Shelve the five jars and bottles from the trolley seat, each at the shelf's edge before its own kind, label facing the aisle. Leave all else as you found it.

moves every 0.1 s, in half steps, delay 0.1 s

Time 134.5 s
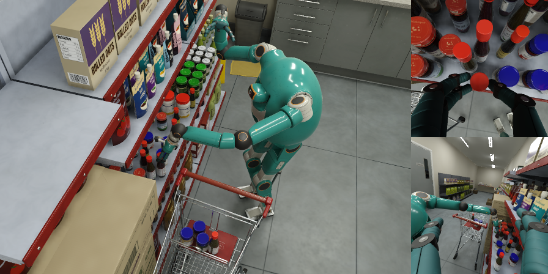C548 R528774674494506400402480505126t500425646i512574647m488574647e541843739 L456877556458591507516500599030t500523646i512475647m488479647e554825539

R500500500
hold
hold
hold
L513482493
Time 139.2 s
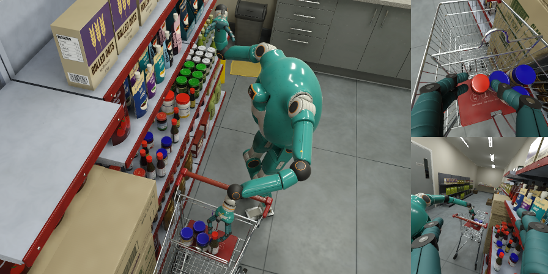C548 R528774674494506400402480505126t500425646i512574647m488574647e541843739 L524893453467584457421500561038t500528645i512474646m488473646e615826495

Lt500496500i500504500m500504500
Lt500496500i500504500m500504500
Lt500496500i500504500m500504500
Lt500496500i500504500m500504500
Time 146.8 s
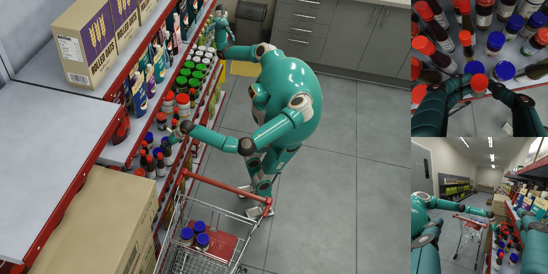C548 R528774674494506400402480505126t500425646i512574647m488574647e541843739 L461877577452583526549501587020t500519645i512482646m488483646e559832534

L500504500t500501500i500499500m500499500
Lt500502500i500498500m500498500
Lt500503500i500497500m500497500
Lt500504500i500496500m500496500
Lt500507500i500493500m500492500
Lm500493501
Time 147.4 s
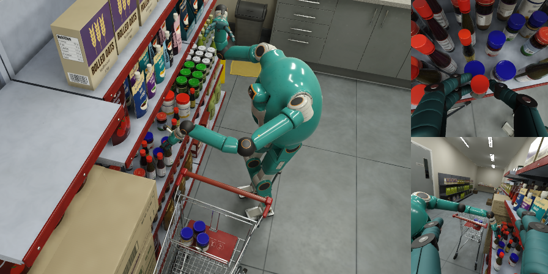C548 R528774673494506400402480505126t500425646i512574647m488574647e541844739 L461878577452584526549500587027t500523645i512479646m488480645e559832534

Lt500504501
Li500498501
L503500499
L517500493m500499500
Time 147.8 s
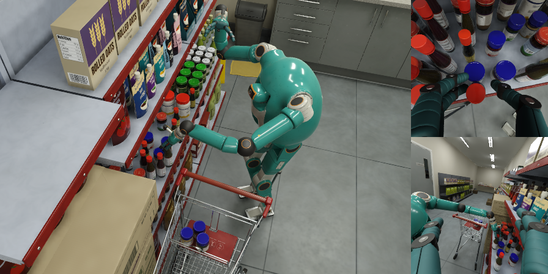C548 R528774674494506400402480505126t500425646i512574647m488574647e541843739 L461877577452584526549500587039t500529645i512473646m488473646e559832534

L532498485
L549498478
L557506472502498501500
L554534475505490506500
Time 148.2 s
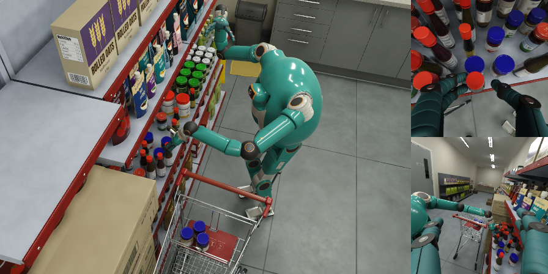C548 R528774674494506400402480505126t500425646i512574647m488574647e541843739 L467877574452584526549501587040t500529646i512472647m488472646e563833528

L545564485505482510500e556554467
L531582495505476512500
L518582502506474514500
L511572505505476512500
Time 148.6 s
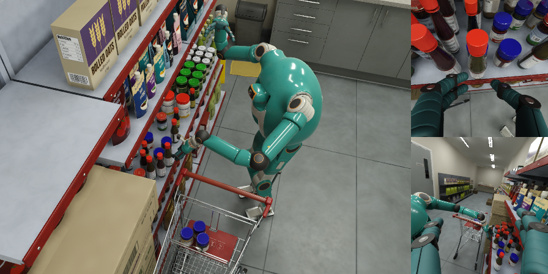C548 R528774673494506400402481505126t500425646i512574647m488574647e541844739 L476889570444580522538500593040t500529646i512472647m488472646e575843520

L509568505503480509500
L498556506501484509500
L488546505502490507500
L484532505501494503500
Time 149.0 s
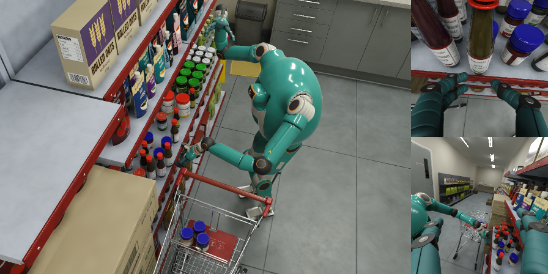C548 R528774674494506400402480505126t500425646i512574647m488574647e541843739 L477903571435574516523500597040t500529646i512472647m488472646e580854524

L484522503
L489512501
hold
hold
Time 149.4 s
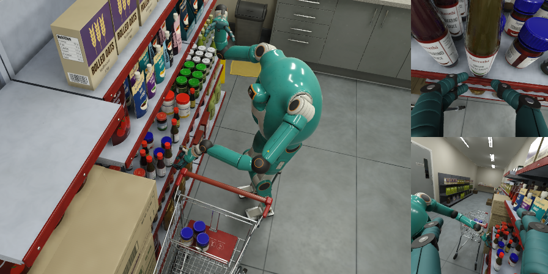C548 R528774674494506400402480505126t500425646i512574647m488574647e541843739 L474908572434573514521500598040t500529646i512472647m488472646e579856527

hold
hold
L497498497499500502500t500495500i500505500m500504501
L492498493i500506500m500510501
L490498493t500494500i500506500m500505500
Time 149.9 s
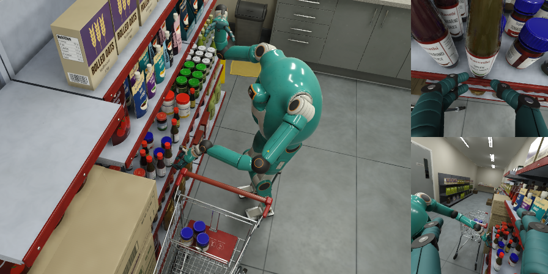C548 R528774674494506400402480505126t500425646i512574647m488574647e541843739 L474908571433573514521500598036t500527646i512475647m488474647e579856527

L487498496t500494500i500506500m500506500
L487500500t500499499i500502499m500503499
L489502503t500495498i500505498m500506498
L491500503t500498500i500502500m500502500
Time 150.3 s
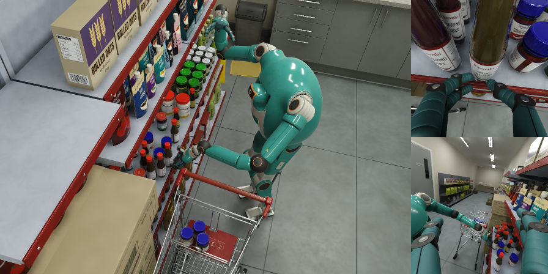C548 R528774674494506400402480505126t500425646i512574647m488574647e541843739 L471908571433573514521500598024t500522645i512480647m488481647e577856528

L489500503t500495499i500504499m500503499
L489500503t500491497i500507498m500506498
L488500505t500500501i500500501m500499501
L490500505t500502502i500499501m500497501
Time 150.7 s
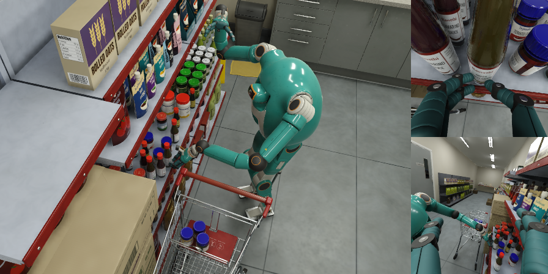C548 R528774673494506400402480505126t500425646i512574647m488574647e541843739 L469908571433573514521500598015t500516644i512483646m488486645e575855530

L491500503t500504502
hold
hold
hold
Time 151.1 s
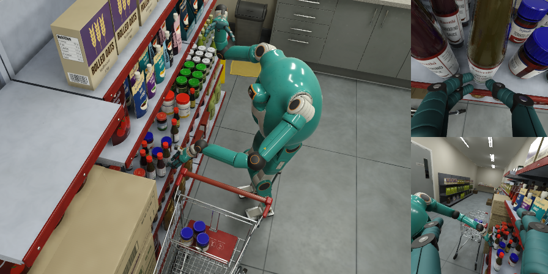C548 R528774674494506400402480505126t500425646i512574647m488574647e541843739 L468908572433573514521500598021t500520646i512482647m488482646e574855531

hold
L513482493t500507500i500492500m500493500
L522460484t500515500i500481499m500484500
L517436472500498500500t500522499i500476499m500477500
L507422464499496497500i500483500
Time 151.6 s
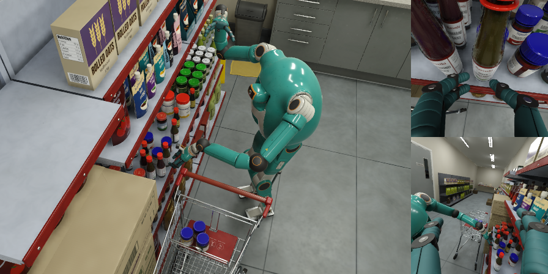C548 R528774674494506400402480505126t500425646i512574647m488574647e541843739 L470904570433573514521500598034t500526646i512474647m488476647e576854528

L493412454499494496500t500510500
L486410443500492494500m500496500
L485418433500490494500t500501500
L491426422499490491500
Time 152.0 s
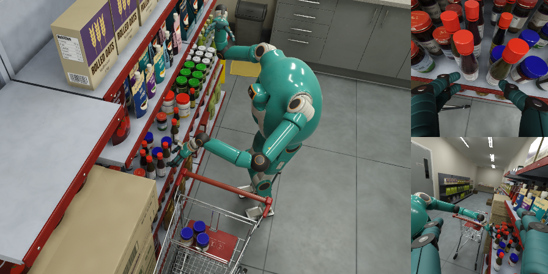C548 R528774674494506400402480505126t500425646i512574647m488574647e541843739 L469884559435575510515500599068t500543646i512458647m488458647e575844520

L500438414499488491500
L508446406499486491500e510464474
L518462403499486489500
L525472401499484489500
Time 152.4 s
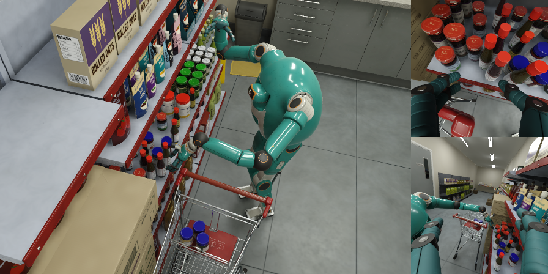C548 R528774674494506400402480505126t500425646i512574647m488574647e541843739 L469872542438578504507500600068t500543645i512458647m488458647e576834515

L530482398499484489500
L534490399501484490500
L537502401501484490500
L539512401499484489500
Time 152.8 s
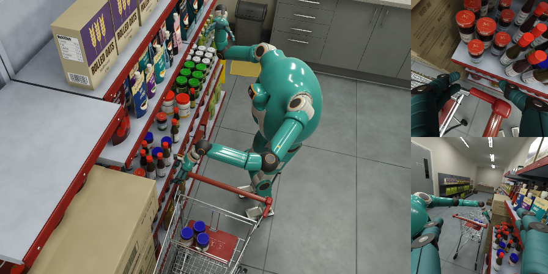C548 R528774674494506400402480505126t500425646i512574647m488574647e541843739 L476868518445584497494500600068t500543645i512458647m488458647e581828509

L541522402499484489500
L542530406501484490500
L541540410501486490500
L540548414501486490500
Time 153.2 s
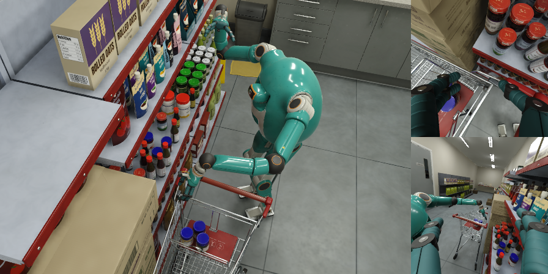C548 R528774674494506400402480505126t500425646i512574647m488574647e541843739 L484872500452587492484500599068t500543645i512458647m488458647e587827505

L537556415502488492500
L536560419502488492500
L534560425500490494500
L530558432499492496500
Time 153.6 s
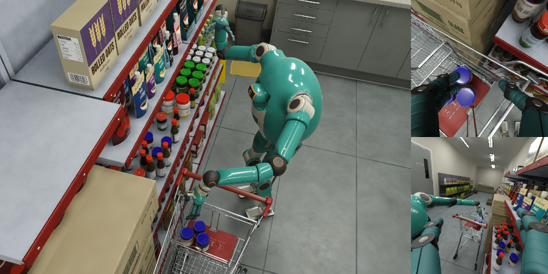C548 R528774674494506400402480505126t500425646i512574647m488574647e541843739 L493885479459591489474500597068t500543645i512458647m488458647e590829504

L522556442
L512550454501498498500
L501544469
L493534483
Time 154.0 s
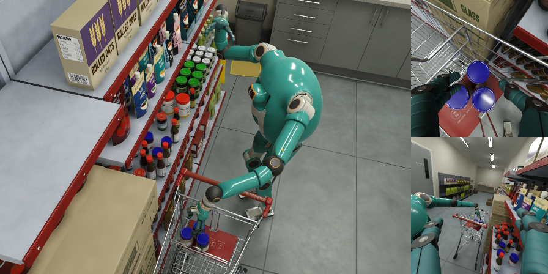C548 R528774673494506400402480505126t500425646i512574647m488574647e541843739 L497897468461591489472500596068t500543645i512458647m488458647e587832506

L496520492
L499506497
hold
hold
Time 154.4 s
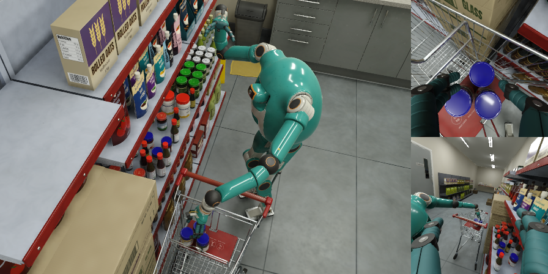C548 R528774674494506400402480505126t500425646i512574647m488574647e541843739 L496900466461591489472500596068t500543645i512458647m488458647e583834509

L486516498
L476534497
L479540502
L491526503e437488556
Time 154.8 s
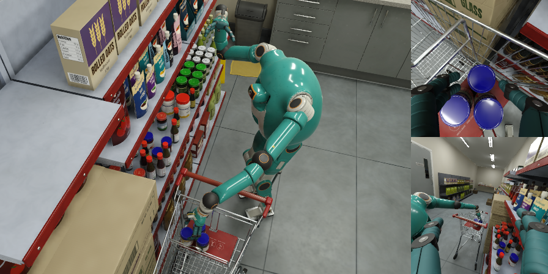C548 R528774673494506400402480505126t500425646i512574647m488574647e541843739 L493905466461591489472499596068t500543645i512458647m488458647e576834515

L499512502498500499500
hold
hold
hold
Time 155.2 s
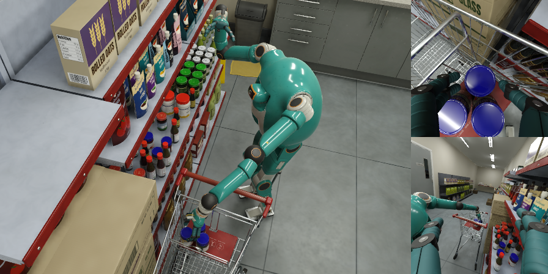C548 R528774674494506400402480505126t500425646i512574647m488574647e541843739 L492907466461591488472500596068t500543645i512458647m488458647e568832522

L500502500499500502500
L499506497498504508500e543524469
L499512497495508515500
L503516497495510517500
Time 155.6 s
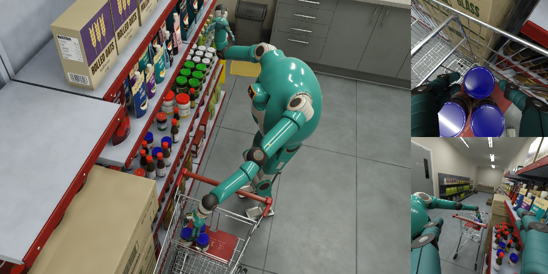C548 R528774674494506400402480505126t500425646i512574647m488574647e541843739 L492908466458590488474500597068t500543645i512458647m488458647e571834520

L502520501497510516500
L500522500498508514500
L501516498
L500506500499502504500
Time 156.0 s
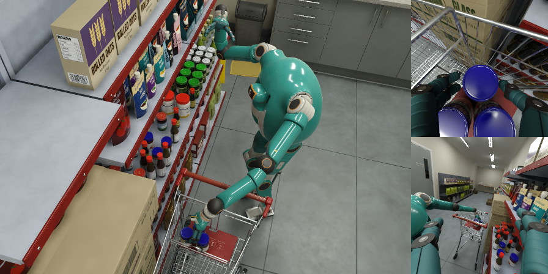C548 R528774674494506400402480505126t500425646i512574647m488574647e541843739 L492913466448584489480500598068t500543645i512458647m488458647e580841514

L500500500499500502500
hold
Lt500497500i500503500m500503500
Lt500488500i500511500m500512500
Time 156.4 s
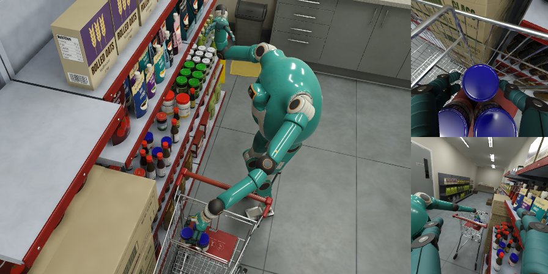C548 R528774674494506400402480505126t500425646i512574647m488574647e541843739 L492913466447584489480500598068t500543645i512458647m488458647e581842514

Lt500488500i500512500m500512500
Lt500492500i500512500m500512500
Lt500498499i500502499m500501499
Lt500490498i500506498m500505498
Lt500482496i500511497m500510497
Lt500481496i500513498m500512498
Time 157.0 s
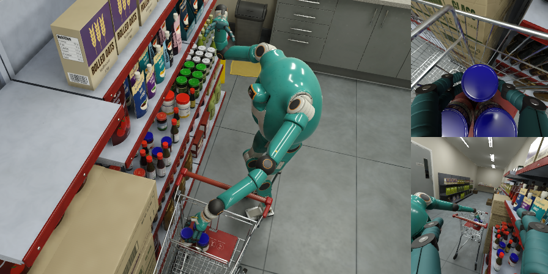C548 R528774673494506400402480505126t500425646i512574647m488574647e541843739 L492913466447584489480500598054t500536645i512465647m488466646e581842514

Lt500481496i500515498m500513498
Li500515497
Lm500514498
hold
hold
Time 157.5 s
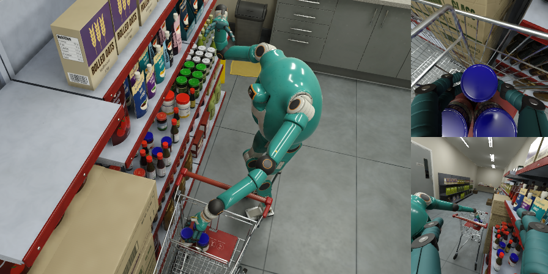C548 R528774673494506400402480505126t500425646i512574647m488574647e541843739 L492913466447584489480500598052t500535645i512465647m488467647e581842514

L498476499
L496452499
L494426498
L494410505
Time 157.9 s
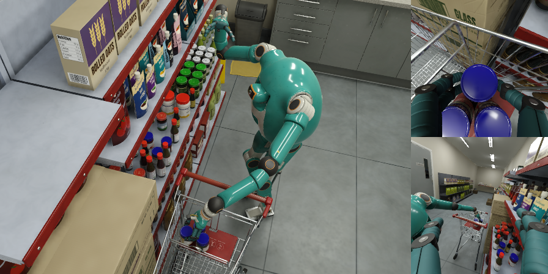C548 R528774673494506400402480505126t500425646i512574647m488574647e541843739 L491907466447584489480500598052t500535645i512465647m488467647e584840512

L493396510500504500500
L492392520500508500500
L495394536502510501500
L502404553502512501500
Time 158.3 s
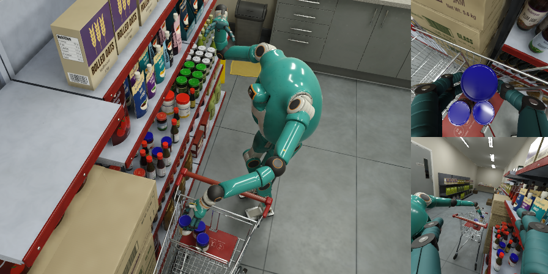C548 R528774673494506400402480505126t500425646i512574647m488574647e541843739 L490885469446584490483501599052t500535645i512465647m488467647e590831505

L510414570500516500500
L515424580500518500500
L516434589502518501500
L516442595502520501500
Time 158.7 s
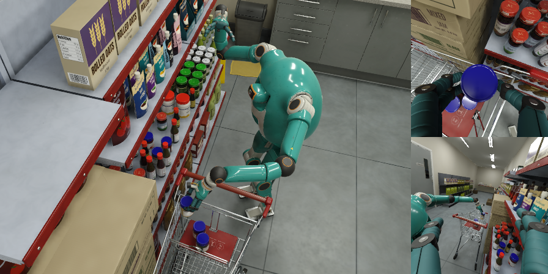C548 R528774673494506400402480504126t500425646i512574647m488574647e541843739 L492869482446584495493501600052t500535645i512465647m488467647e597823499

L515448599500522500500
L511448600500522500500e506488495
L506450600502522501500
L502454601503524499500
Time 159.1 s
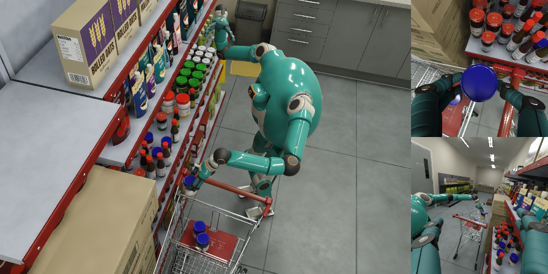C548 R528774673494506400402480505126t500425646i512574647m488574647e541843739 L496856505446584504510501600052t500535645i512465647m488467647e602819497

L497460604502524501500
L496470608500524500500
L493484609501524498500
L491492608502524501500
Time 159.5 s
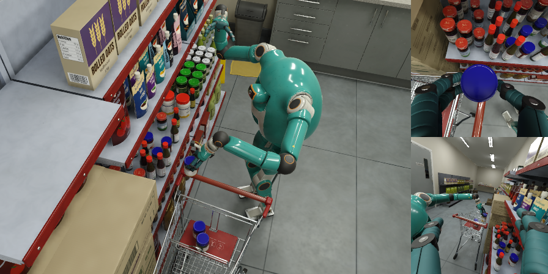C548 R528774673494506400402480505126t500425646i512574647m488574647e541843739 L496850525447584513525501597052t500535645i512465647m488467647e597818498

L493510611502526501500
L494522607500526500500
L494532605500526500500
L495538603500524500500
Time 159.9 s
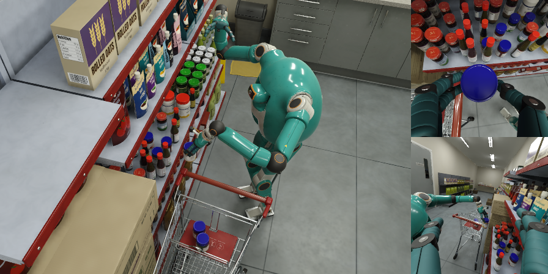C548 R528774673494506400402480505126t500425646i512574647m488574647e541843739 L494852551451584524544500590052t500535645i512465647m488467647e588821503

L494542601502524501500
L494544601502524501500
L494546601500524500500
L492544600500522500500
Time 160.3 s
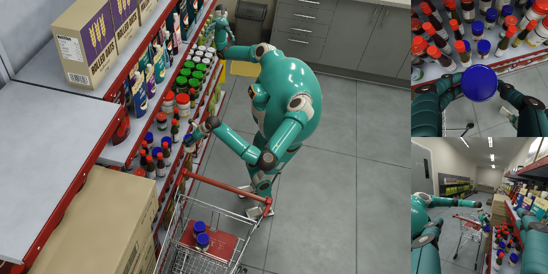C548 R528774673494506400402480505126t500425646i512574647m488574647e541843739 L493860571456584531558500582052t500535645i512465647m488467647e579828510

L492544600500522500500
L489544601500522500500
L489544601502520501500
L490544600502518501500
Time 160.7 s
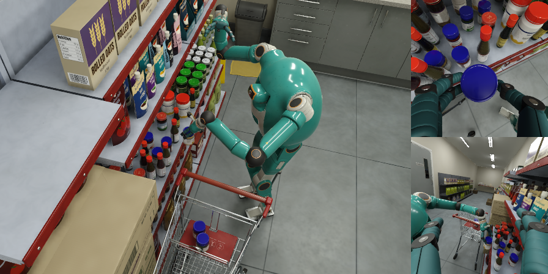C548 R528774673494506400402480505126t500425646i512574647m488574647e541843739 L491870593462584538571500571052t500535645i512465647m488467647e569834521

L492544600500518500500
L491542602500516500500
L492544600500514500500e468526576
L491542596500512500500e474524578
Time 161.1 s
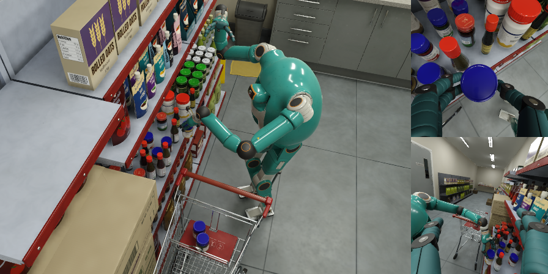C548 R528774674494506400402480505126t500425646i512574647m488574647e541843739 L489881617468584544580500560052t500535645i512465647m488467647e561839535

L492538586500510500500
L491532575499506502500
L495528563
L496524553502500501500
